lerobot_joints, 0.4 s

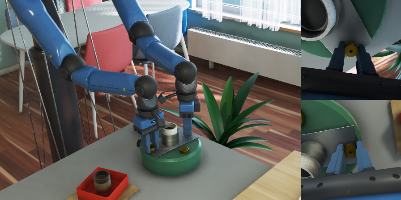R joints -10 33 63 0 -96 -163, 622 -122 89, 0 0 -100, -13 -99 0, 25. L joints -17 43 45 0 -88 56, 646 41 91, 0 0 -100, -62 78 0, 27. Torso joints 757. Base. Camera 1571 -999 912, -65 61 -45, 71 70 -7
{"right_j1.pos": -9.8, "right_j2.pos": 33.2, "right_j3.pos": 62.6, "right_j4.pos": 0.0, "right_j5.pos": -95.6, "right_j6.pos": -162.6, "right_grip.pos": 27, "left_j1.pos": -17.2, "left_j2.pos": 43.3, "left_j3.pos": 44.7, "left_j4.pos": -0.1, "left_j5.pos": -88.0, "left_j6.pos": 55.7, "left_grip.pos": 29, "t1.pos": 756.6, "forward.pos": 0.0, "left.pos": 0.0, "turn_left.pos": 0.0}

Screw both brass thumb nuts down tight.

{"right_j1.pos": -10.0, "right_j2.pos": 33.5, "right_j3.pos": 62.3, "right_j4.pos": -0.2, "right_j5.pos": -95.7, "right_j6.pos": -114.4, "right_grip.pos": 0, "left_j1.pos": -17.2, "left_j2.pos": 43.2, "left_j3.pos": 44.9, "left_j4.pos": 0.0, "left_j5.pos": -88.0, "left_j6.pos": 7.9, "left_grip.pos": 0, "t1.pos": 756.6, "forward.pos": 0.0, "left.pos": 0.0, "turn_left.pos": 0.0}
